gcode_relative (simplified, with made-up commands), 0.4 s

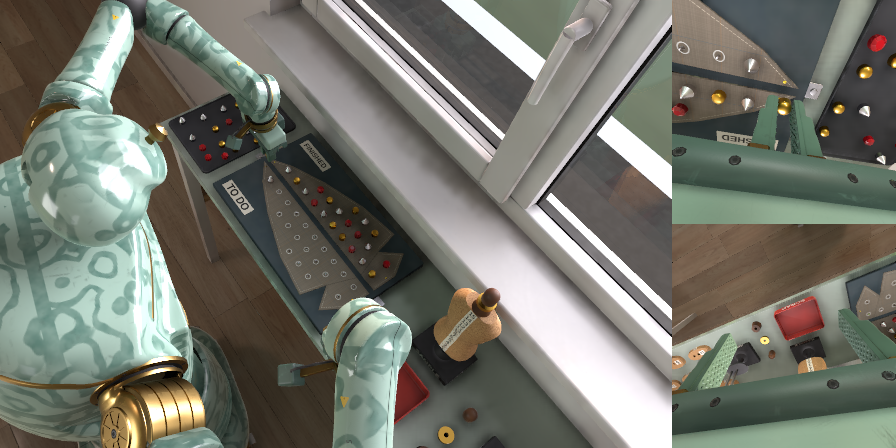R 342 -298 1094, 0 0 -100, 0 100 0, 110. L 456 299 848, 9 4 -100, -18 98 2, 15. Base. Camera 202 -416 1847, 27 42 -87, 90 -44 7

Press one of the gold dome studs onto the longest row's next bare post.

T2 G91 G1 X-6.8 Y-66.9 Z-12.2 A0.0 B0.0 C0.0 S0.0
